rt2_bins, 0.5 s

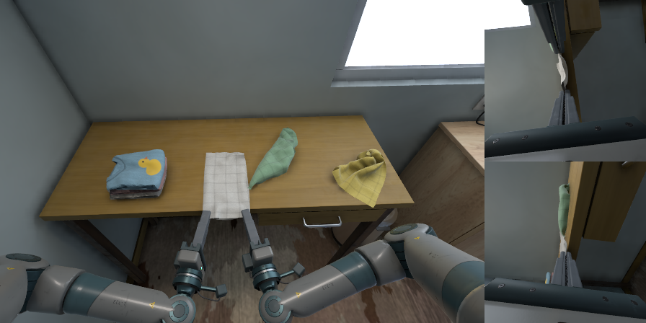R 479 -33 845, 98 20 -8, -8 0 -100, 2. L 480 86 846, 98 -18 -9, -9 0 -100, 2. Base. Head -3 49. Camera 132 -4 1488, 66 -3 -75, -5 -100 0

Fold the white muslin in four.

0 136 128 150 129 170 128 255 137 128 151 128 170 128 255 128 128 128 128 128
